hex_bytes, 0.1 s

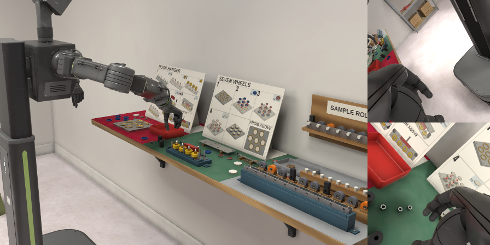R -48 545 1899, 1 100 0, 71 -1 70, 38, tips 13 14 104, 20 65 106, 5 65 105, -8 34 55, -18 33 48. L -587 562 2384, 0 100 0, -47 0 88, 18, tips 13 -18 104, 13 -61 106, 6 -37 62, -8 -34 55, -18 -33 50. Base. Camera 640, 0 27 96, 100 -1 0

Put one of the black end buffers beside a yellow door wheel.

8CC83687D81D80B7BD86D8008008008008008008008008008008008007FD80080C800800800800800800C77800800800800800800800800800800800800800800800800800800
